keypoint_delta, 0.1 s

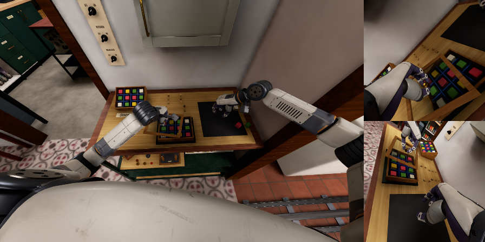R 201 509 412, 0 100 0, -85 0 53, 18, tips 15 24 125, 15 70 126, 6 43 74, -10 40 66, -22 39 59. L -97 538 377, 0 100 -1, -16 -1 -99, 7, tips 15 -35 124, 24 -59 125, 6 -56 125, -10 -43 56, -22 -42 51. Base. Camera 642, 0 81 58, 100 0 0

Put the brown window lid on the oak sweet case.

R500500500496500502504500497t500500500i500499500m500500499r500500500l500500500 L534503500505500509495500495t500490497i499506498m500505498r500500500l500500500 B500500500
